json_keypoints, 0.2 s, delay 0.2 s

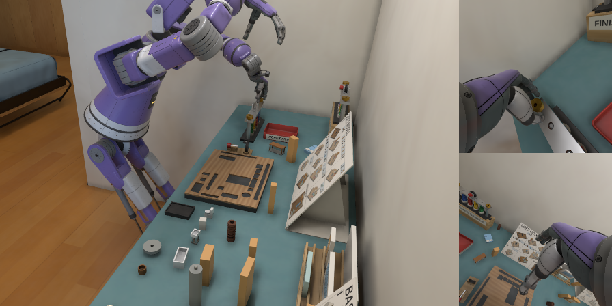R 462 -26 1304, 0 0 -100, 100 0 0, 96, tips 15 -12 123, 21 106 124, 4 106 125, -13 107 122. L 398 451 922, 1 -1 -100, -23 -97 0, 37, tips 15 -21 124, 24 -73 126, 6 -73 125, -10 -41 65. Base. Camera 676 -1297 1552, -20 86 -47, 96 26 6
{"right": {"points": [462.4, -26.0, 1424.0, 404.4, -26.0, 1304.0, 520.4, -26.0, 1304.0], "thumb": [14.9, -12.0, 123.1], "index": [21.1, 105.6, 124.2], "middle": [3.9, 106.3, 125.3], "ring": [-12.5, 106.7, 121.6]}, "left": {"points": [397.2, 451.7, 1041.7, 391.7, 423.0, 921.8, 404.9, 478.8, 921.6], "thumb": [14.8, -20.7, 124.3], "index": [24.0, -73.0, 125.6], "middle": [6.2, -73.0, 125.2], "ring": [-10.2, -40.7, 65.4]}, "base": [0.0, 0.0, 0.000]}

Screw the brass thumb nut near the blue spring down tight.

{"right": {"points": [461.9, -26.0, 1424.0, 403.9, -25.9, 1304.0, 519.9, -25.9, 1304.0]}, "left": {"points": [397.7, 451.4, 1041.2, 394.6, 428.8, 921.2, 400.4, 473.6, 921.1], "thumb": [14.9, -27.2, 123.9], "index": [24.0, -67.0, 125.6], "middle": [6.2, -68.0, 125.2], "ring": [-10.1, -40.7, 65.5]}}
